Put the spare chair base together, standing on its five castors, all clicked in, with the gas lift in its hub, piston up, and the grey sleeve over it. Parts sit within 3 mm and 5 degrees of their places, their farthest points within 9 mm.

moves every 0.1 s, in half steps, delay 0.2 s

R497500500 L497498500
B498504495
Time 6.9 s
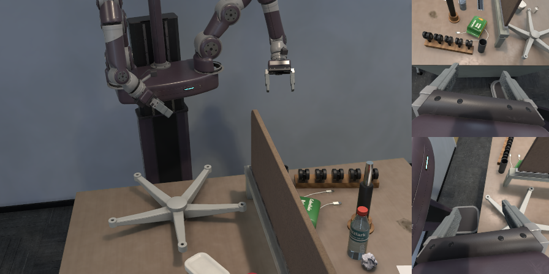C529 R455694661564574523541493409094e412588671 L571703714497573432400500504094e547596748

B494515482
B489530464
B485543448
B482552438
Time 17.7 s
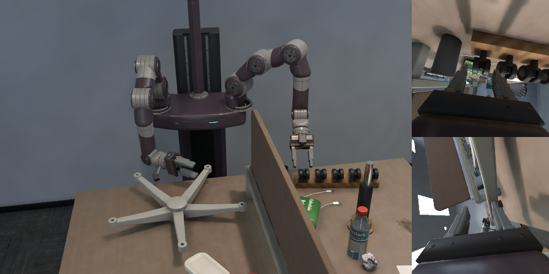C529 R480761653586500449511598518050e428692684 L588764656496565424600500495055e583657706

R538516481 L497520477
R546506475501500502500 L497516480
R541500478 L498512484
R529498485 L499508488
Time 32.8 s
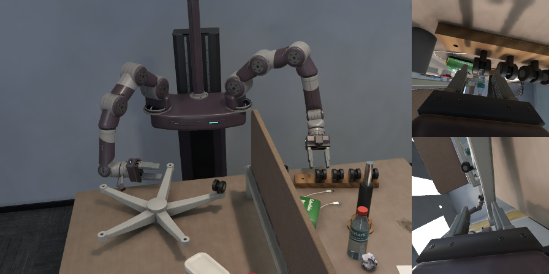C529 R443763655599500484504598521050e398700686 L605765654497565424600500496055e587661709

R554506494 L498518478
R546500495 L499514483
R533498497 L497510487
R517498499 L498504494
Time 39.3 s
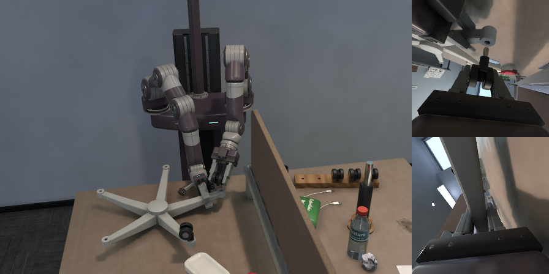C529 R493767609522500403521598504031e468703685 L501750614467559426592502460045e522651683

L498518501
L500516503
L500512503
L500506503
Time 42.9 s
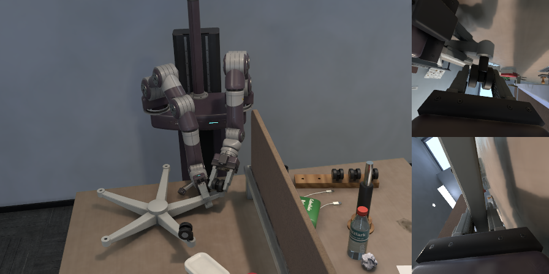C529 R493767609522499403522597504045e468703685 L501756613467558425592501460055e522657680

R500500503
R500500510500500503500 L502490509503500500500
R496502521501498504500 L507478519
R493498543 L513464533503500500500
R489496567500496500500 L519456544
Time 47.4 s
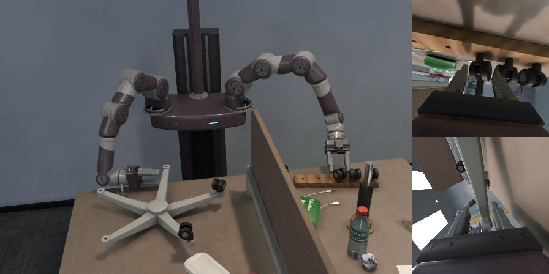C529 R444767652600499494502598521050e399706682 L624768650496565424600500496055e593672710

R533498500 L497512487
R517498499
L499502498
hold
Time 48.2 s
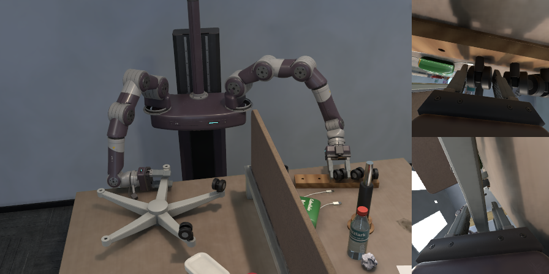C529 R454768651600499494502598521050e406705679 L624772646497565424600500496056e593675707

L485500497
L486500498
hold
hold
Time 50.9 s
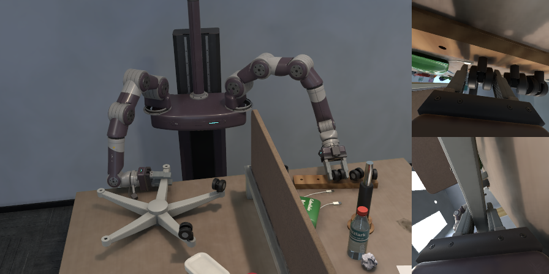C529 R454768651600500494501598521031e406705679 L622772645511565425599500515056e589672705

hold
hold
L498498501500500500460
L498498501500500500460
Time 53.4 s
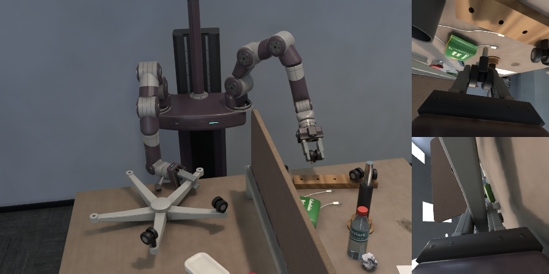C529 R482767640578499437514598515031e436700681 L595748646509564424599500512046e568647709

R528500448501532502500 L384472504497518500500
R524502446501534502500 L381474503497518500500
R517502444501534502500 L382476500498518501500
R512502443501534502500 L380478499497518502500
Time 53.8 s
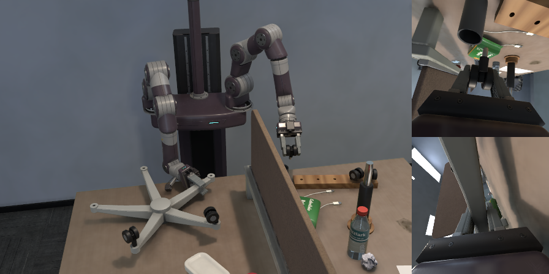C529 R490767630560499420518598512031e452700683 L572742647500563422600500501046e555640711

R506502440501534502500 L380482489497518502500
R503502442501532502500 L381486480498518501500
R499502453501526502500 L384490468498520501500
R496502465501520502500 L387494458496520501500
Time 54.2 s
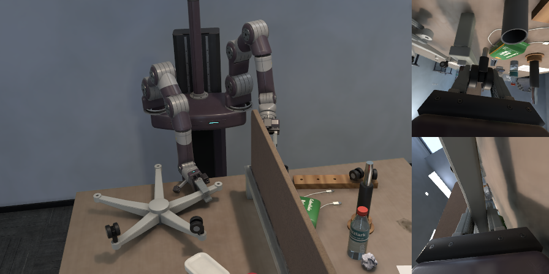C529 R493767619540499408520598507031e463701685 L551738647492562422600500491046e542636712

R497502482 L396504447497520502500
L403508436498518501500
L410512426497518500500
L417516422496518501500
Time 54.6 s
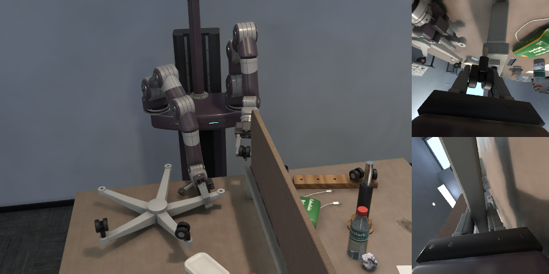C529 R493767609522499402521598504031e468703685 L525737638481561423597500477046e533637708

L424518425497516502500
L432518431498514501500
L447518448497510500500
L464522467497506500500
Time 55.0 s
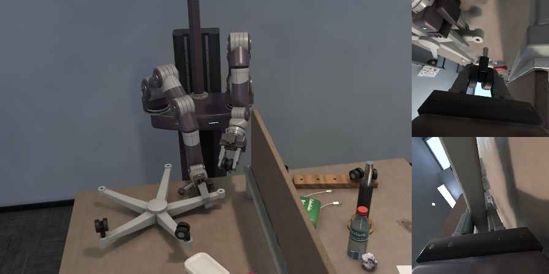C529 R493767609522499403520598504031e468703685 L510740624473560425594500466046e526644696

L483524485
L494524495500502500500
L497516500
L498506501
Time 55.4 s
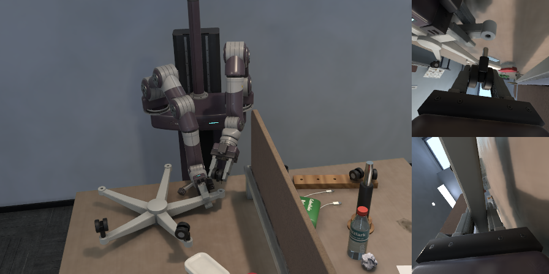C529 R493767609522499403520598504030e468703685 L501746614468559426592500461046e523650689

R498502501502500499500
hold
R498502501
hold
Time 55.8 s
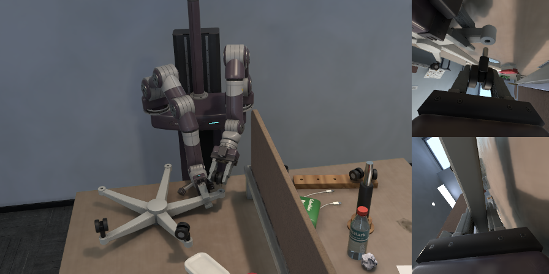C529 R493767609522499403521598503031e468703685 L501748613468559426592500460046e523652687

hold
L499502498497500500500
L500508497
L499514498
L499514498498500501500
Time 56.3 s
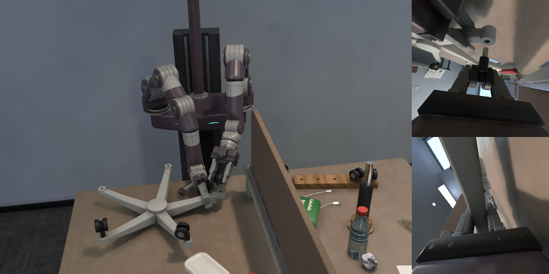C529 R493767609522499402521598503031e468703685 L501749613468558425592500460046e523652687

L498516501
L500518503
L500516503
L500514503
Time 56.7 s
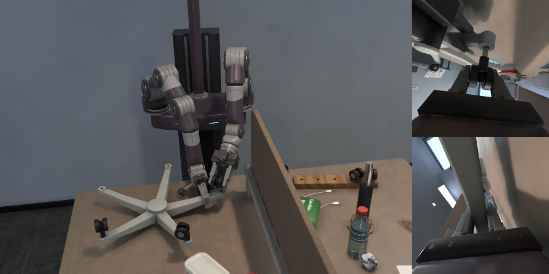C529 R493767609522499402521598503031e468703685 L501752613467558425592500460046e522655685

hold
hold
hold
R498498501 L498504501
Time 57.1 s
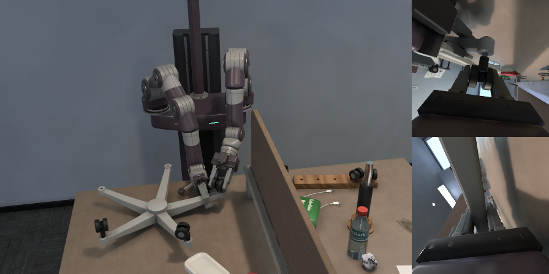C529 R493767609522499403521598504031e468703685 L501755613467557425592500460046e522657683

R498492501 L498512501
R498486501 L499518498
R498480501 L499520498
R500474500 L497524500
R500468500 L498528501
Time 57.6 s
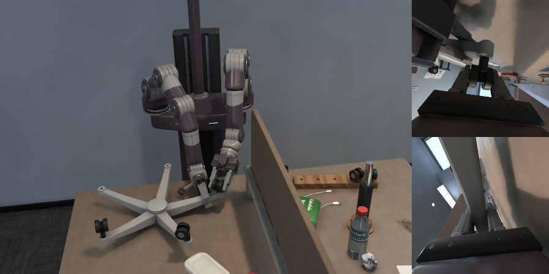C529 R493767609522500403521598504031e468702685 L501756612467558425592500460046e522658682

hold
hold
L501524502
hold
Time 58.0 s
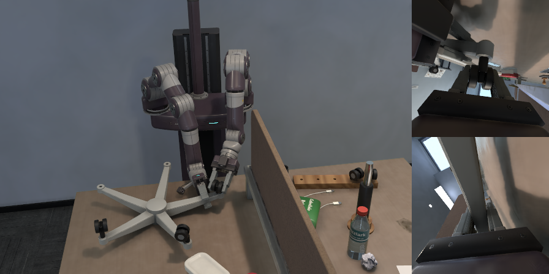C529 R492768610522503403520598507031e468701685 L500757612466557425591502459046e522660681

hold
R504468499 L501518502
R504472499 L501512504
R504480499 L502502506
R504490499 L503496508
R503498498 L503492508
R500504497 L502490506
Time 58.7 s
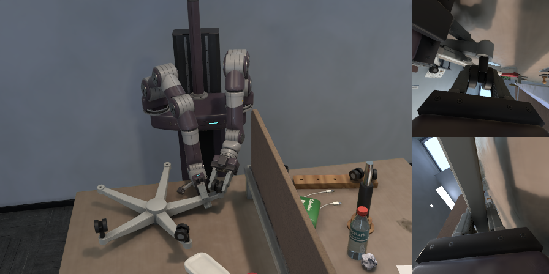C529 R492767610522501402521597506031e468701685 L500757612466557425591500459045e522659682

hold
hold
hold
R500498503500500500500 L500498503500500500500
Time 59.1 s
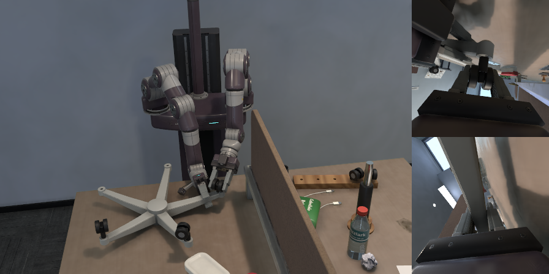C529 R493767609522499403523597504031e468702685 L501756612467557425591499459045e522659682

hold
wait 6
R498498501500500500519 L498498501500500500510
hold
hold
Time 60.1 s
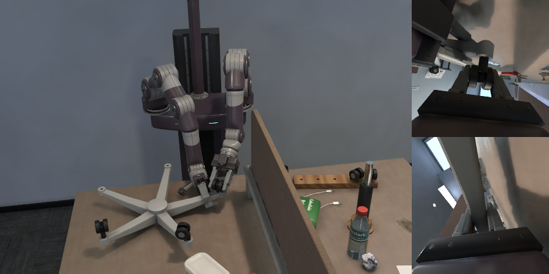C529 R493767609522499403523597504031e468702685 L501756612467557425591499459045e522659682

L500498503
R499498506 L501496504
R497502515501500504500 L504484515503498500500
R493504530 L508472527
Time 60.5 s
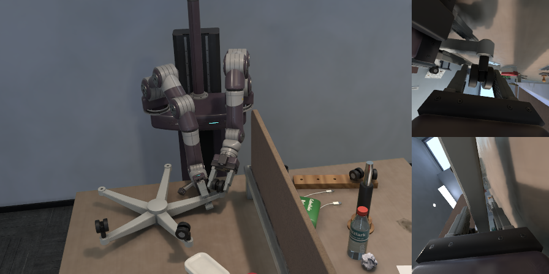C529 R493767609522499403523597504050e468702685 L501756612467557425591499459055e522659682

R492500555500502503500 L515460539
R491494570 L524454550
R493490563 L537452557500498500500
R494484545500502500500 L549454561500496500500
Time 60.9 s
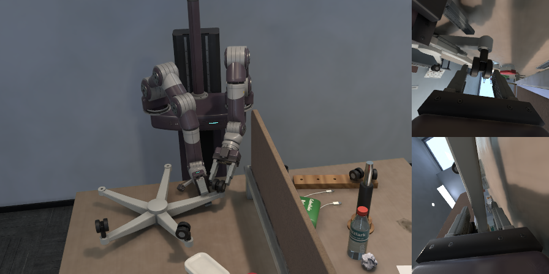C529 R492767618522500402520598505050e469701687 L503750618468558425592500460055e523653687

R495468526 L564458564502494499500
R495448514 L573460568502494499500
R496428508 L578460571503492500500
R492418509 L581460572503492500500
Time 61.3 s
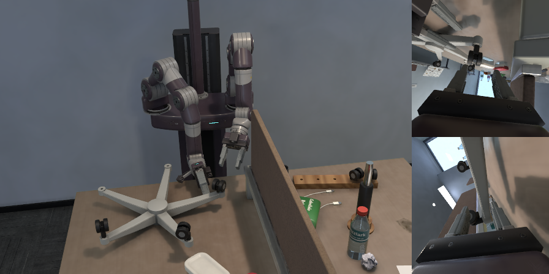C529 R490764626521501402520598505050e471696692 L512742629470558424593500463055e529643698

R484426515499492498500 L584464569502492499500
R476444521499484498500 L587470564503490498500
R465462527497474500500 L594480556503490498500
R457476536498466501500 L600488551503490498500
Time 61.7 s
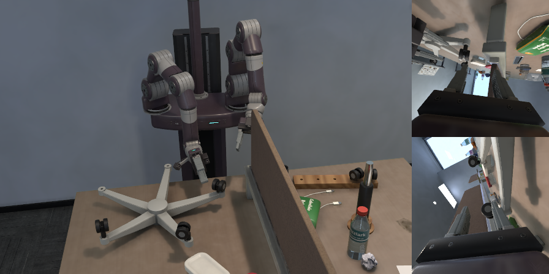C529 R488748629525501403520598506050e468682694 L531733646474559424595500468055e537635712

R455488540500462500500 L604500543502490499500
R453496541500460497500 L608506535502490499500
R452500542500460497500 L612516527504490499500
R450500543499460498500 L611522520504490499500
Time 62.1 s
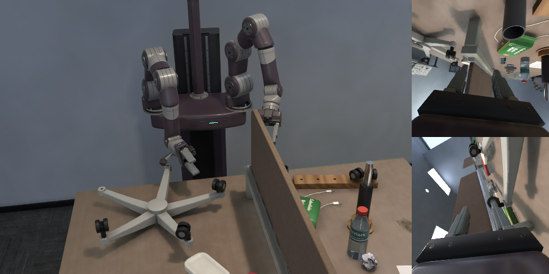C529 R480744636547501412518598510050e453675692 L552732656479560423597500474055e545633720

R449500542499460498500 L609528514503490498500
R445500540499460498500 L611532510502490499500
R440500536499460498500 L610536508502490499500
R434500536499458498500 L610536506503490498500
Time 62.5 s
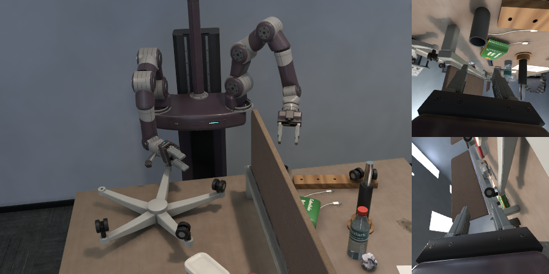C529 R469744644569500428515598515050e431676689 L575737659484562423598501480055e559637720

R429500532499458498500 L609536504503490498500
R424500529500460500500 L609536504502490499500
R421500526498460501500 L611536503500490497500
R424500523498462501500 L611536503502490496500
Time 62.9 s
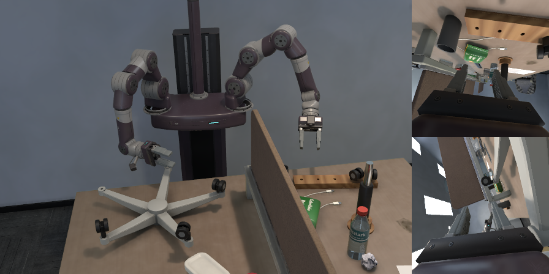C529 R455744651587499451511598518050e411677691 L597745660488563423599501486055e573645719

R441502518500472500500 L611536500503490498500
R460502513500482500500 L609534497502490499500
R481500507500490500500 L603534499502490499500
L590530499502492499500
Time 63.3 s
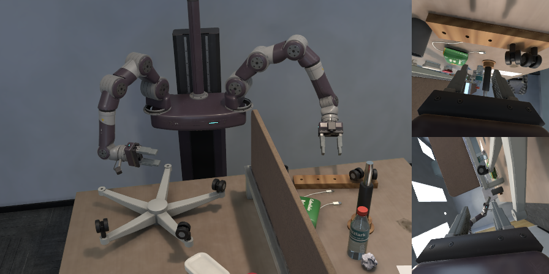C529 R441744655596500471506598520050e399680692 L620752660493564424600501492055e586656718

L566520500500494497500
L540510499500496497500
L520502500
L506500501
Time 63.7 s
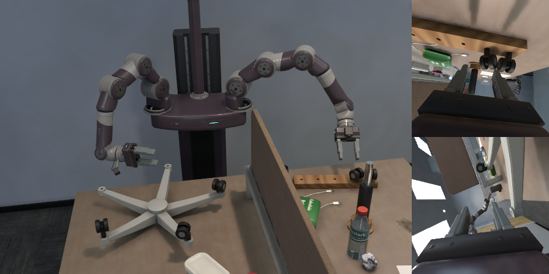C529 R440744656597500474505598520050e398681692 L636758660496565424600501496055e595667718

hold
hold
hold
R498508501500498500500 L496504495500496500497
R499520498500496500500 L495512486500494500500
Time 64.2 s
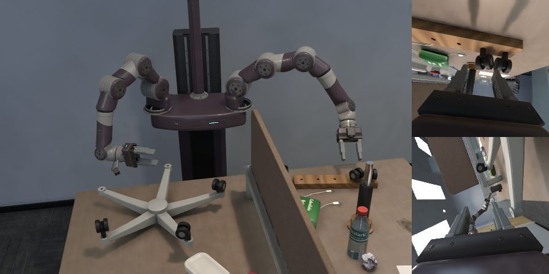C529 R440744656597500474505598520050e398681692 L638759659497565424600500496055e595669718

R502540496500492500500 L493520478500494500500
R504558495500488500500 L494526472500494500500
R504570495500484500500 L495526471
R504572495500484500500 L498520474
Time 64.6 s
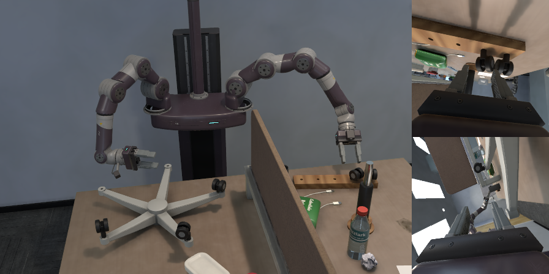C529 R440749655597500477505598520050e397686690 L637761657499565424600500499052e595670716

R509560495500486500500 L498518478
R518544494498492501500 L498524478
R529530492500494503500 L498530478
R539518492 L497534477
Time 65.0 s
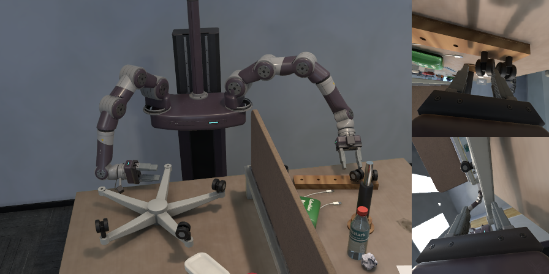C529 R441762654599499488503598521050e397701684 L637764652502565424600499501052e595674713

R549508492 L497540477
R554502491 L496546475
R544500491 L493550475
R532500493 L493554475
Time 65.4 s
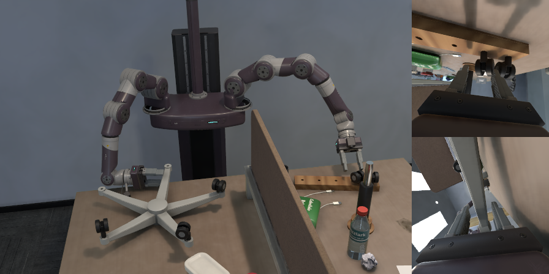C529 R448767653600500492502598520050e402705681 L637764649504563423600496502052e595676711

R519502493 L491554479
L491554479507502512500
hold
R507500492
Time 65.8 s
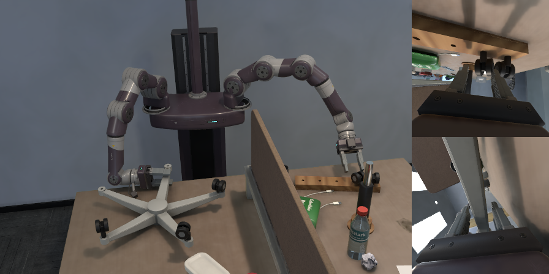C529 R454767653600500492502598520050e406704680 L638765647506562422600494503052e595677710

hold
hold
hold
hold
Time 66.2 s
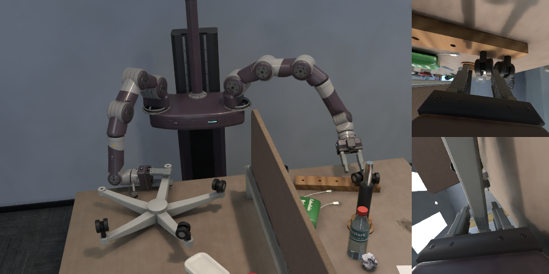C529 R454767653600500491502598520050e406704680 L638765647506562422600494503052e595677710

R507502492
R510502490
R513504487
R511504489
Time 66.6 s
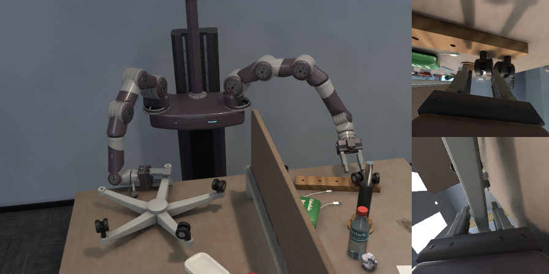C529 R454767653600500491502598520050e406704680 L638765647506562422600494503052e595677710

hold
L490554480
hold
hold
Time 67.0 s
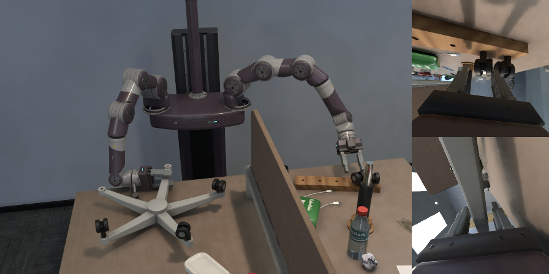C529 R455768652600500491502598520050e407705679 L638765647506562422600494503052e595677710

hold
hold
hold
hold
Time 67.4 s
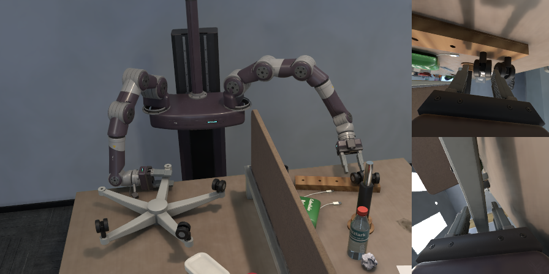C529 R456768651600500491502598520050e407705679 L636769646504564423600497503052e596679709

L494480515
L498474517
L502466522
L504458525
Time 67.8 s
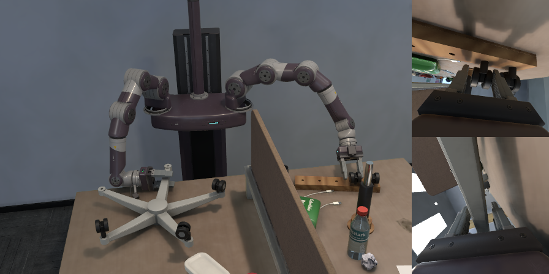C529 R456768651600500491502598520050e407704679 L637771645501565424600500501052e596680708

L501462524
L499470518
L499484511
hold
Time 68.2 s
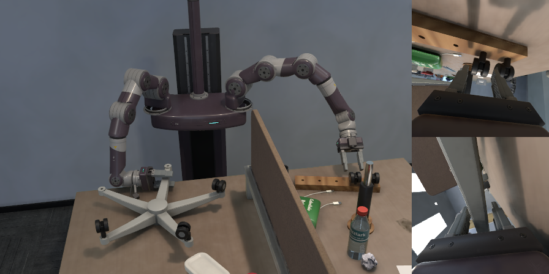C529 R456768651600500491501598521050e407704679 L637764649501565424600500502052e595673712

hold
hold
hold
L499502498499506498503
L499508493496512498500
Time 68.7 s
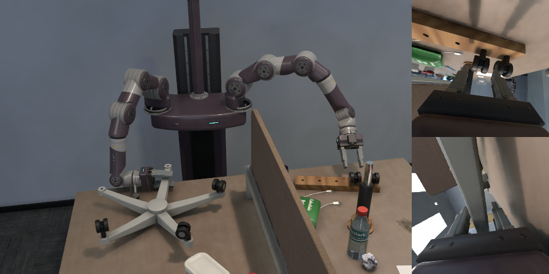C529 R456768651600500491501598521050e407704679 L637762650501565424600500501052e595672712

L501516484497512500500
L499522476
L495524471499502498500
L495522471
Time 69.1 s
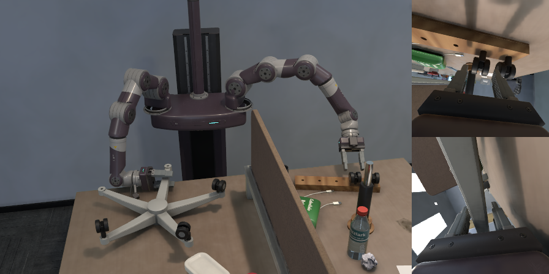C529 R456768651600500491501598521050e407704679 L638764649497564423600500495055e596676712

L498520474
L498518478
L497516482
L496510485
